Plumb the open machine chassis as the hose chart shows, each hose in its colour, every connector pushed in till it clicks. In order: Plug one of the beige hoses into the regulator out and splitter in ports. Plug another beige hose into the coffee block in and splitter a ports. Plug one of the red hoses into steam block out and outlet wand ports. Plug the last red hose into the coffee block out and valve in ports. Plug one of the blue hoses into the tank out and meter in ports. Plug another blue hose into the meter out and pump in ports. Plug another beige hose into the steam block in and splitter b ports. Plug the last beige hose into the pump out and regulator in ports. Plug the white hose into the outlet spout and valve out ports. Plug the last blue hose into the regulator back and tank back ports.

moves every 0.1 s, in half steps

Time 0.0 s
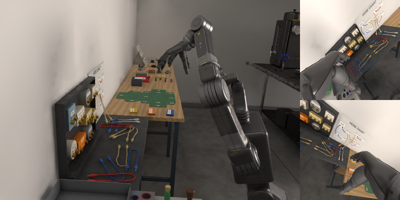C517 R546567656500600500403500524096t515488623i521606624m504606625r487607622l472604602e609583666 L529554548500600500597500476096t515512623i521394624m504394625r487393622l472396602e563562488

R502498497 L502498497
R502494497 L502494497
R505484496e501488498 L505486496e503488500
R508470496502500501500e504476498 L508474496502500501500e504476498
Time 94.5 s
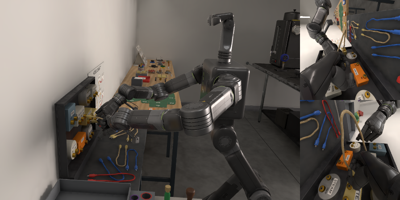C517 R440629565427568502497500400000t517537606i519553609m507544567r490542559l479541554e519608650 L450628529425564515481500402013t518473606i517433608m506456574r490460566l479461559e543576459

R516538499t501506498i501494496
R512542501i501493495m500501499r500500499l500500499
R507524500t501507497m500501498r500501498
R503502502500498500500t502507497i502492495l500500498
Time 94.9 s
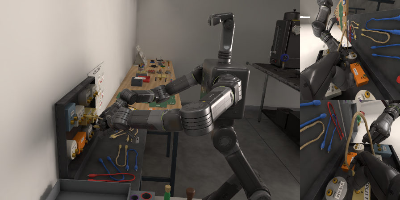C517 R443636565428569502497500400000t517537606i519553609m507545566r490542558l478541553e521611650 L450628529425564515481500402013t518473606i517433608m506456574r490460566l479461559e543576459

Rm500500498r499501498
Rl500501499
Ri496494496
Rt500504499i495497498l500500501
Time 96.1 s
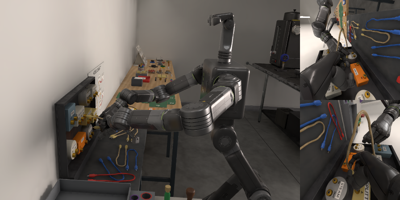C517 R443636565428570502498500400000t517537606i522552609m507545564r490543557l478542551e521611651 L450628529425564515481500402013t518473606i517433608m506456574r490460566l479461559e543576459

Ri499492495m500500499
hold
R502490504
R498480509
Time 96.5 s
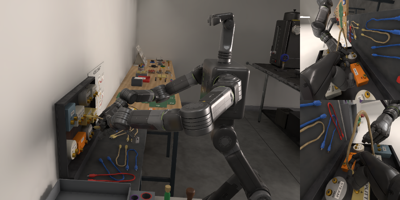C517 R443635565428570502498500400000t517537606i522552609m507545563r490543556l478542551e521611651 L450628529425564515481500402013t518473606i517433608m506456574r490460566l479461559e543576459

R496472512
R496472512
R496478509
R491488506
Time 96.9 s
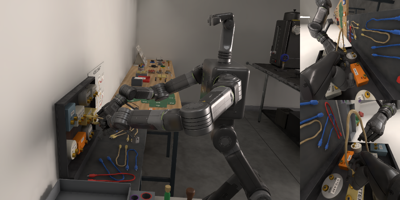C517 R441631567428570502498500400000t517537606i522552609m507545563r490543556l478542551e519608652 L450628529425564515481500402013t518473606i517433608m506456574r490460566l479461559e543576459

R489496504
R492498501
R493496500
R494494498
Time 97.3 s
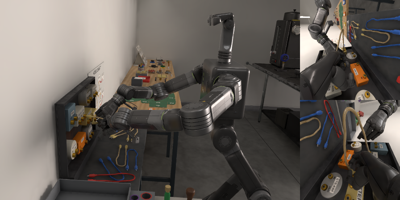C517 R439631567428570502498500400000t517537606i522552608m507545563r490543556l478542551e519607651 L450628529425564515481500402013t518473606i517433608m506456574r490460566l479461559e543576459

R493492500t501506498i498493496
R490494500t501507497m500500501r500500501l500499501
R487492498i500492495r500499501l501499501
R484488495t502509497i502491495m500500502r500499501
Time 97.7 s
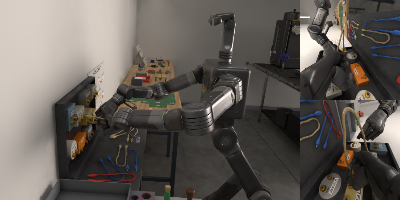C517 R439630566428570502498500400000t517537605i520552608m507545564r490542557l478541552e518607650 L451628529425564515481500402013t518473606i517433608m506456574r490460566l479461559e543576459

R485490496i501491495r500499501l501500501
R486494499t501510497m500500502r500500501
Rt502511496i501490494l500500501
hold
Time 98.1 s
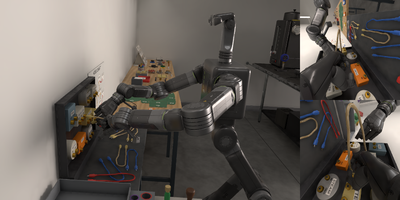C517 R439628565428570502498500400000t517536605i520552608m507545566r490542558l478541553e518606649 L451628529425564515481500402013t518473606i517433608m506456574r490460566l479461559e543576459

Rt501512496i500489494
hold
Rt502513495i502488493m500500499
Ri503487492r500500499l500500499
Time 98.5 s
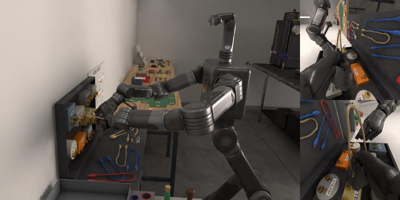C517 R439629564428570502498500400000t517536605i520552608m507545566r490542558l478541553e518606649 L451628529425564515481500402013t518473606i517433608m506456574r490460566l479461559e543576459

R498498506t502514494
R515496504t502515493i502486491m500500499
R524496501
R527498500t503516492i503485490m500500498r500501499
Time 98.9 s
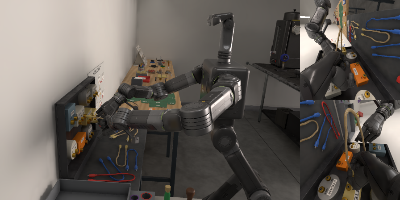C517 R441629564428570502498500400000t517537605i520552608m507545564r490542557l478541552e518607650 L450629529425565515481500402013t518473606i517433608m506456574r490460566l479461559e543576459

R519514501t502511495i502488493l500501499
R510544503t501507497i501492495r500501498
R502548504
R499526502
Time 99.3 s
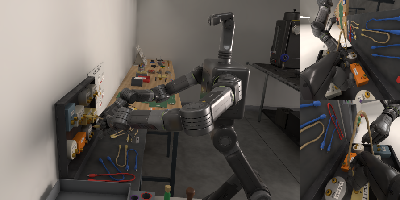C517 R443636565428570502497500400000t517537606i519553609m507545563r490543556l478542551e520611651 L450628528425564515481500402013t518473606i517433608m506456574r490460566l479461559e543576459

Rt502508497
hold
hold
L489482504498500506500
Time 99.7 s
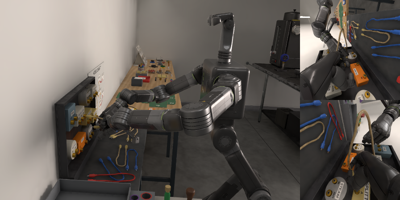C517 R443636564428570502498500400000t517537606i519553609m507545563r490543556l478542551e521611650 L450628529425564515481500402013t518473606i517433608m506456574r490460566l479461559e543576459

L474468508497500510500
R502498504 L464458511493500520500
L463456510489500524500
L466456509492500521500
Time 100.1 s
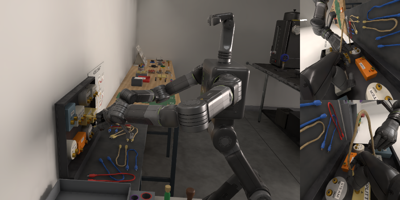C517 R443636565428570502498500400000t517537606i519553609m507545563r490543556l478542551e521611651 L442620530417554512481492402013t518473606i517433608m506456574r490460566l479461559e541574461

L468460509494500515500
L481474506
hold
hold
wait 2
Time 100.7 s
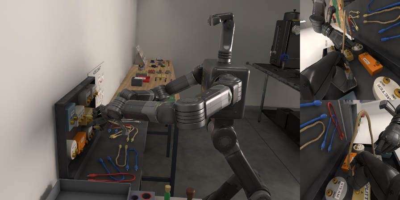C517 R443636565428570502498500400000t517537606i519553609m507545563r490543556l478542551e521611650 L438616531414550511481489402013t518473606i517433608m506456574r490460566l479461559e538573462

R500486503
R499478504
R498472506499502502500
R498476506
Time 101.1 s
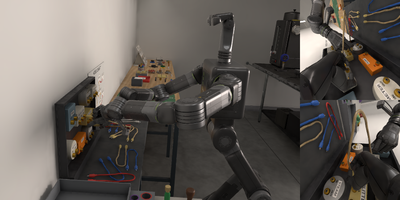C517 R442633565428569502497500400000t517537606i519553609m507545563r490543556l478542551e520610651 L438616531414550511481489402013t518473606i517433608m506456574r490460566l479461559e538573462

R494482505
R492492504
R492496501
R492498501
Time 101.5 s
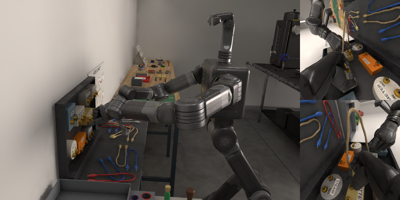C517 R440631565428569502497500400000t517537606i519553609m507545563r490543556l478542551e519608650 L439616531414550511481489402013t518473606i517433608m506456574r490460566l479461559e538573462

R493496502
R493496502
R492494501t502509496i502491494
R489494502t502510496i502490494
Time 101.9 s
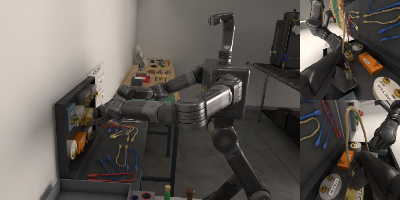C517 R439631565428569502497500400000t517537605i519552608m507545563r490543556l478542551e519608650 L439616531414550511481489402013t518473606i517433608m506456574r490460566l479461559e538573462

R486492502t502512495i502488493
R483490502t502513494i503487492
Rt502515493i502486491
Rt503516492i503485490
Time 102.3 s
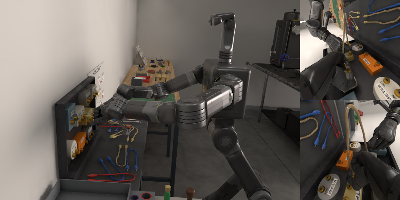C517 R439629565428569502497500400000t517537605i520552607m507545563r490543556l478542551e518607649 L439615531414550511481489402013t518473606i517433608m506456574r490460566l479461559e538573463

Rt502516493
hold
Ri503485491
hold
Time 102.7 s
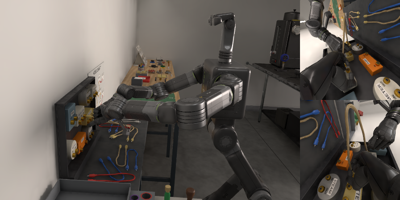C517 R439629565428569502497500400000t517537604i519552607m507545563r490543556l478542551e518607649 L439615531414550511481489402013t518473606i517433608m506456574r490460566l479461559e538573463

R481500506
R473500510
R464500515502498501500
R456502519
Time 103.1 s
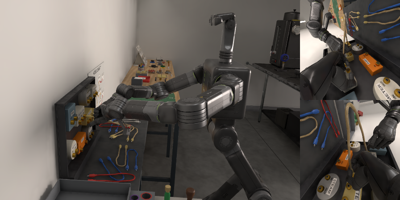C517 R438629565428569501498500400000t518537603i520552606m507545563r490543556l478542551e517606648 L440615531414550511482489402013t518473606i517433608m506456574r490460566l479461559e538573463

R456504519
Ri502486494
R467508511
R484506501500502500500t501511500
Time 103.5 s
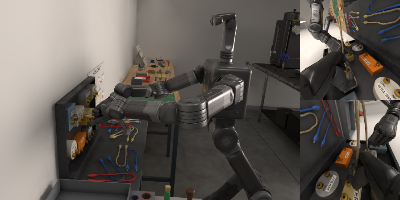C517 R434629566428569501498500400000t518541603i520547605m507545561r490543556l478542551e517604648 L439615531414550511481489402013t518473606i517433608m506456574r490460566l479461559e538573463

R502502497t502512495i502489493m500500501
R510494497t502513494i502488491
Ri503487490
hold
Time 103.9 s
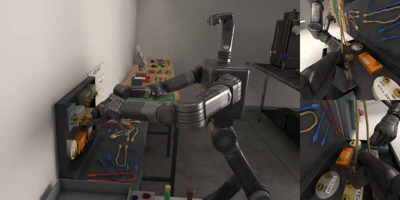C517 R434630566428569502498500400000t516541604i520548607m507545562r490543556l478542551e517605648 L438616531414550511481489402013t518473606i517433608m506456574r490460566l479461559e538573462

hold
Rt504514492
hold
hold
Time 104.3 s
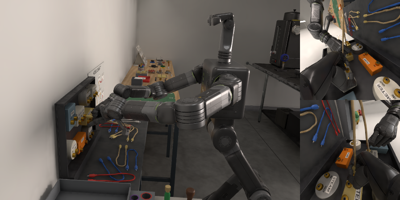C517 R434630566428569502498500400000t515541605i520548607m507545562r490543556l478542551e517605648 L438616531414550511481489402013t518473606i517433608m506456574r490460566l479461559e538573462

hold
R510498503
R522498501
R524498501
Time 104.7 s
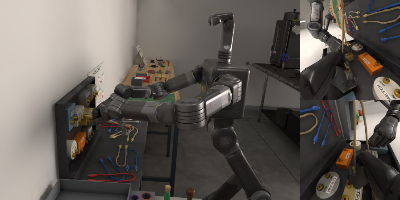C517 R436630566428569502498500400000t515541605i520548607m507545562r490543556l478542551e518606649 L438616531414550511481489402013t518473606i517433608m506456574r490460566l479461559e538573462

R524502501
R528522499
R532540497
R522534497
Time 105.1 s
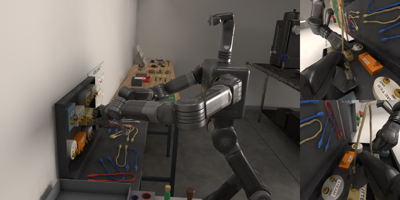C517 R442634565428569502498500400000t515541605i520548607m507545562r490543556l478542551e520610650 L439616531414550511481489402013t518473606i517433608m506456574r490460566l479461559e538573462

R510512500
hold
hold
hold
R512510501500502497500
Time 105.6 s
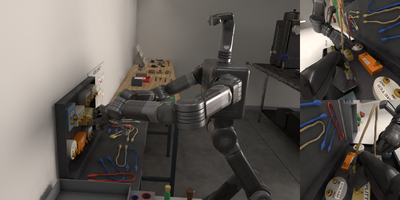C517 R443636565428569502498500400000t515541605i520548607m507545562r490543556l478542551e521611650 L438616531414550511481489402013t518473606i517433608m506456574r490460566l479461559e538573462

R522522501499506492500
R526528499496512482500
R521524498493518475500
R516522499493520472500
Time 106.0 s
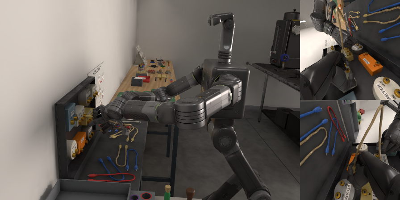C517 R447642564437577505490498401000t515541605i520548607m507545562r490543556l478542551e522614649 L439616531414550511481489402013t518473606i517433608m506456574r490460566l479461559e538573462

R516520499491520471500
R513520500489520472500
R511518498487520470500
R511518498487520470500
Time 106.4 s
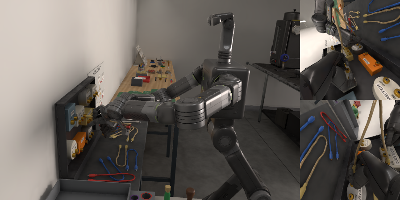C517 R450647564455589507475495403000t515541605i520548607m507545562r490543556l478542551e523615645 L439616531414550511481489402013t518473606i517433608m506456574r490460566l479461559e538573462

R510516497486522472500
R508518496485522474500
R508518496485520474500
R507520498482518474500
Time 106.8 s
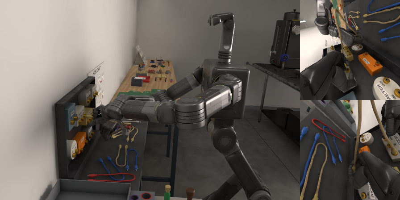C517 R452651563474597503459492409000t515541605i520548607m507545562r490543556l478542551e524617641 L439616531414550511481489402013t518473606i517433608m506456574r490460566l479461559e538573462

R504520498481518476500
R502522501479520475500
R502524501479520475500
R500526500479518477500
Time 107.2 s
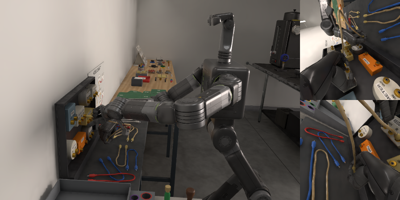C517 R453657562492599491445488417000t515541605i520548607m507545562r490543556l478542551e526619639 L439616531414550511481489402013t518473606i517433608m506456574r490460566l479461559e538573462

R500526500480516480500t504509496i502493494
R500526500482514484500m500500502r500499501l501500501
R499524502486510489500t504511495i502491493r500499502l501499501
R499522502494506495500t504514492i503488490r500500501
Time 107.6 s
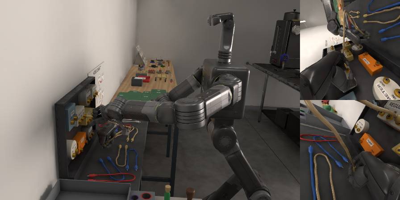C517 R453662561503598478436485425000t516542605i519550608m507545564r490542557l478542552e528622637 L439616531414550511481489402013t518473606i517433608m506456574r490460566l479461559e538573462

R498520503498502499500
R499512502t504513493i503488491m500500499l500501499
hold
Rr499500499
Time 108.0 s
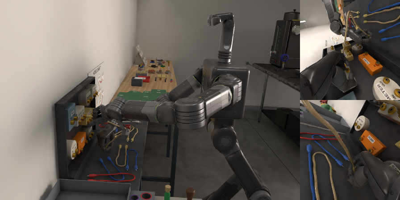C517 R452665561503597478435485426000t516542605i519549607m507545563r490543557l478542551e528622636 L439616531414550511481489402013t518473606i517433608m506456574r490460566l479461559e538573462

hold
hold
Rt503510494i502491492m500500501r500500501l501499501
Rt502501499i500501497m500499505r501498503l500500503
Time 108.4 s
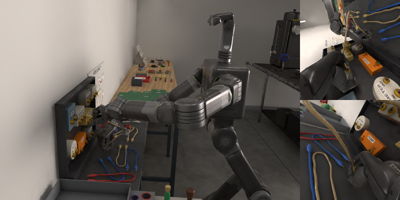C517 R452665561503597478435485425000t516542605i519550607m507545563r489543556l478542551e528622636 L439616531414550511481489402013t518473606i517433608m506456574r490460566l479461559e538573462

Rt502490502i498513500m499499508r500499505l501497505
Rt502486503i498516501m499499509r500498507l500499504
Rt501487502
Rr500499504l500500502
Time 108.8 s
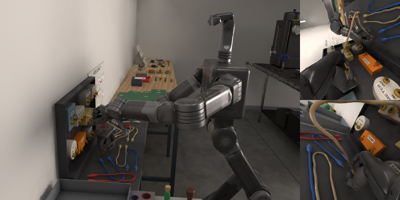C517 R452665561503597478435485425009t517530607i518565608m506543573r490540564l478540556e528622636 L439616531414550511481489402013t518473606i517433608m506456574r490460566l479461559e538573462

Rm500500502
Rm500500501l500500502
hold
Rl501500501
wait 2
R498498503496498502500l500499501
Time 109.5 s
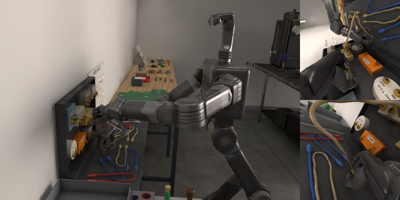C517 R452665561503597478435485425013t518527606i518567608m506543574r490540566l479540559e528622636 L439616531414550511481489402013t518473606i517433608m506456574r490460566l479461559e538573462

R494498505491496506500
R492498504487494510500
R492498504486494512500
R492498504486494512500
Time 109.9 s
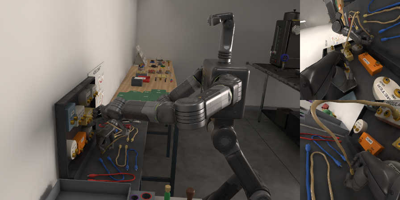C517 R450665561499596470439476425013t518527606i518567608m506543574r490540566l478539559e529623637 L439616531414550511481489402013t518473606i517433608m506456574r490460566l479461559e538573462

R494498505488494509500
R498498503
hold
hold
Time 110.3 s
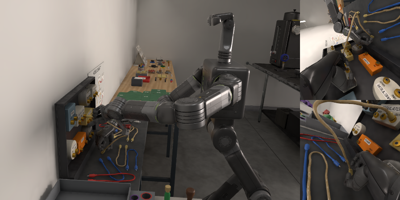C517 R449665561496594466442470424013t518527606i518567608m506543574r490540566l478539559e530624637 L439616531414550511481489402013t518473606i517433608m506456574r490460566l479461559e538573462

hold
R500498500
R501500498
R501500498
hold
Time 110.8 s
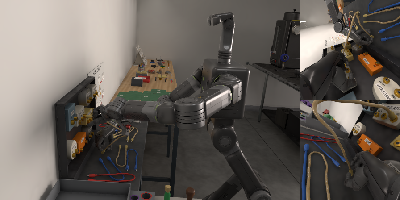C517 R449666561496594466442470424013t518527606i518567608m506543574r490540566l478539559e529624637 L439616531414550511481489402013t518473606i517433608m506456574r490460566l479461559e538573462

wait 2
Rt500505500i501495500
hold
Ri500495500
Rt500502500i500495500
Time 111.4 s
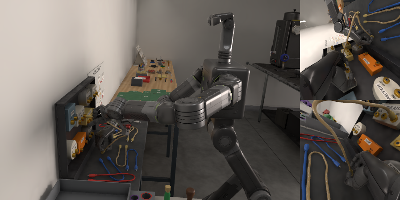C517 R449666561496594466442470424006t518532606i518562608m506543574r490540566l478539559e529624637 L439616531414550511481489402013t518473606i517433608m506456574r490460566l479461559e538573462

Ri500495500
Rt500502500i501494500
Rt500503500i501494500
Rt500503500i501494500
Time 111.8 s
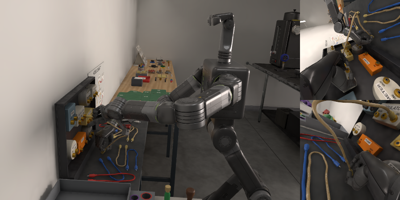C517 R449666561496594466442470424001t518534607i519556609m506543574r490540566l478539559e529624637 L439616531414550511481489402013t518473606i517433608m506456574r490460566l479461559e538573462

Rt500499499i500499499
Rt501506496i501493495m500500499r500501499l501500499
Rt501513493i502488492m500500497r500500497l501500497
Rt502516491i503485490
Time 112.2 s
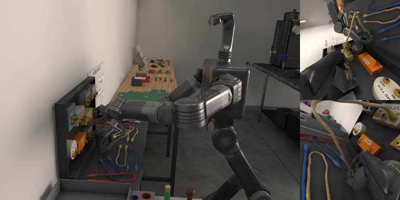C517 R449666561496594466442470424000t518535606i519553608m506543573r490540564l479539558e529624637 L439616531414550511481489402013t518473606i517433608m506456574r490460566l479461559e538573462

Rm500500497r500500497l501500497
Rm500500497r500500497
Ri503486491m500500497l501501498
Rm500500497r500500497l500500498
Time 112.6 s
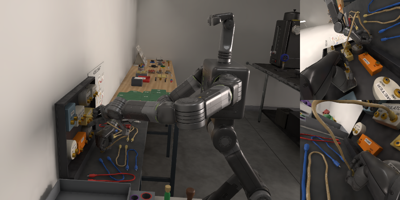C517 R449666561496594466442470424000t518536605i519553607m506543569r490540561l479539555e529624637 L439616531414550511481489402013t518473606i517433608m506456574r490460566l479461559e538573462

Rm500500497l500500498
hold
R503494502m500500497r500501498l500501498
R509476504
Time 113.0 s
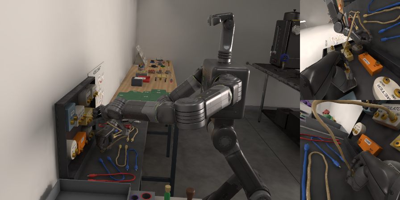C517 R449665561496594466442470424000t518536605i519553607m506544565r490540558l479540552e529624637 L439616531414550511481489402013t518473606i517433608m506456574r490460566l479461559e538573462

R517458508502498504500
R526446505512494511500m500501498r500501499l500501499
R533446499522490517500
R531448495526488522500
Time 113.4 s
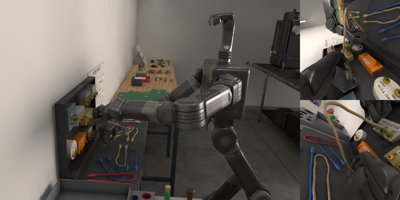C517 R454655561489596475448473419000t518536605i519553607m506545563r490541557l478541551e530624642 L439616531414550511481489402013t518473606i517433608m506456574r490460566l479461559e538573462

R528454496528486523500m500501500r499501499l500501500e487484518
R527460497527484525500e487484518
R526464499524484525500
R526466499523484527500
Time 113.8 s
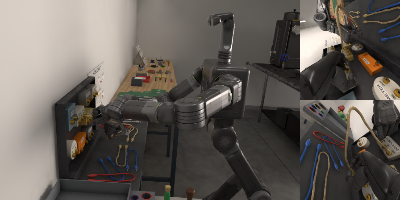C517 R458648561473596491462481410000t518536605i519553607m506545563r490542556l478542551e528622646 L438616531414550511481489402013t518473606i517433608m506456574r490460566l479461559e538573462

R524468501523484527500
R517474508521484525500
R508484516520484527500
R491488518519482529500
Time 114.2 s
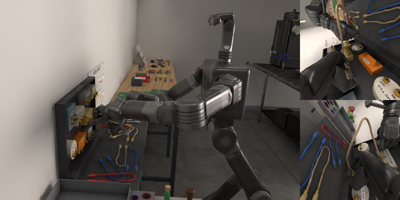C517 R460643563455589501476489404000t518536605i519553607m506545563r490542556l478542551e527620649 L439616531414550511481489402013t518473606i517433608m506456574r490460566l479461559e538573462

R478486513516482529500
R468480509516482529500
R466478505516482529500
R462474501513482530500
